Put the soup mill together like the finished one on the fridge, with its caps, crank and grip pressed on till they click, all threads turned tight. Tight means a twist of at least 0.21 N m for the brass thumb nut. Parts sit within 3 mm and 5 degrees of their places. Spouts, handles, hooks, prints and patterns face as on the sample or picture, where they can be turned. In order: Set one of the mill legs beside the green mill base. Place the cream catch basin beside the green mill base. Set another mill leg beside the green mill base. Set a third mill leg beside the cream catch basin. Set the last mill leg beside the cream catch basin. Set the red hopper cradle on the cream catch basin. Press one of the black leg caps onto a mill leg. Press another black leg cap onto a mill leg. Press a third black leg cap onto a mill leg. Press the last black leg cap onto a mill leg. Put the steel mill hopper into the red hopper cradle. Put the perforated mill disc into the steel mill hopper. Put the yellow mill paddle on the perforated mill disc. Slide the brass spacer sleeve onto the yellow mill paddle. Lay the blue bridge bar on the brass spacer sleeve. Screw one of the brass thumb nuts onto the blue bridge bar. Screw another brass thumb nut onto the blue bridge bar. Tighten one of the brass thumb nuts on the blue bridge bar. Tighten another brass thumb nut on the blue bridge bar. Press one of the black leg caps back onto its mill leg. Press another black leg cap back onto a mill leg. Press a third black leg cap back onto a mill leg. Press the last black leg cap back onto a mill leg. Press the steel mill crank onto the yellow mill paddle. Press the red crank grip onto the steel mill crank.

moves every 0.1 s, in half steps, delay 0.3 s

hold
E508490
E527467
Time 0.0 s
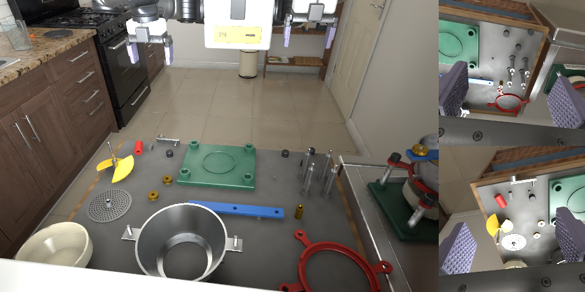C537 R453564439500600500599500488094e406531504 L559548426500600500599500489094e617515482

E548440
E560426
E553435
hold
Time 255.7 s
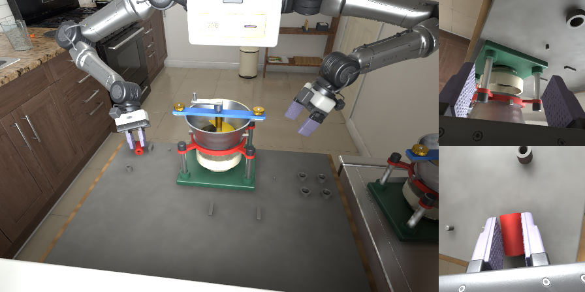C537 R438626416524576439403516482024e371564497 L558600408451587490520500402079e655536437

R502442502524520483500
R504440502526522483500
R508442499526522481500
R510444497526522481500
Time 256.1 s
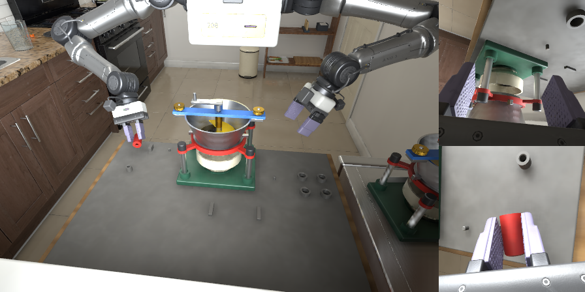C537 R437616416524580445403524493024e368558495 L558600408451587490520500402079e655536437

R511446495526522483500
R515448492524522483500
R521450492524522481500
R525450493526522481500
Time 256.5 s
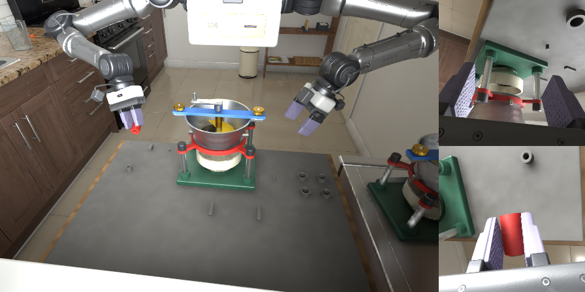C537 R439603416527586458408536516024e368556490 L558600408451587490520500402079e655536437

R529450493526522481500
R534454494526522481500
R537456492524522483500
R539456488524522483500
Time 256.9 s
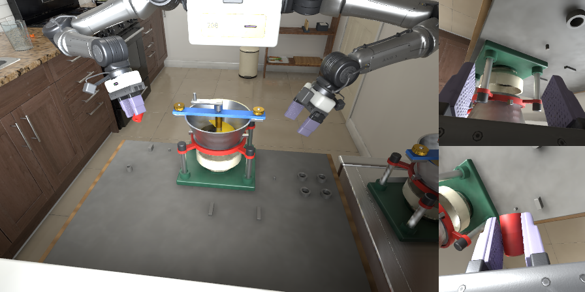C537 R444591414533589470419543539024e370559483 L558600408451587490520500402079e655536437

R542458483526522481500
R544462483526524481500
R548464483526524483500
R550464482524522483500
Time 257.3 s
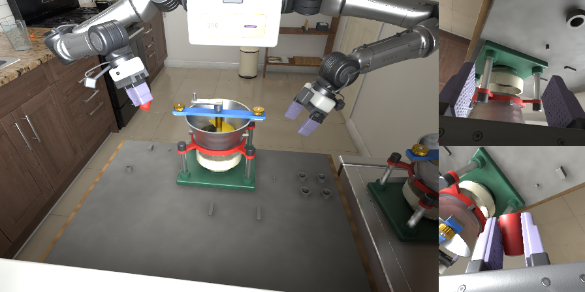C537 R452582412541589480433544560024e375565470 L558600408451587490520500402079e655536437

R552462480524522481500
R550462480526522481500
R550462480526522481500
R552462480524522481500
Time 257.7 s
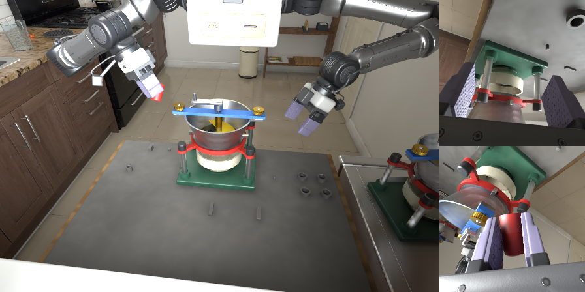C537 R463573408550586489451538578024e383570457 L558600408451587490520500402079e655536437

R550464480524522481500
R550464482526522481500
R548468483526524481500
R542476483524524481500
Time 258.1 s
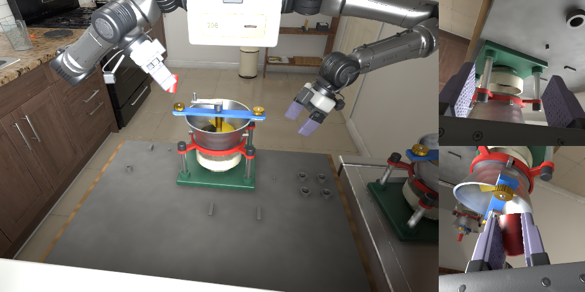C537 R474565404561579496470527592024e392572446 L558600408451587490520500402079e655536437

R533496486524522483500
R523514491522520483500
R511522495517516486500
R504518500511510491500
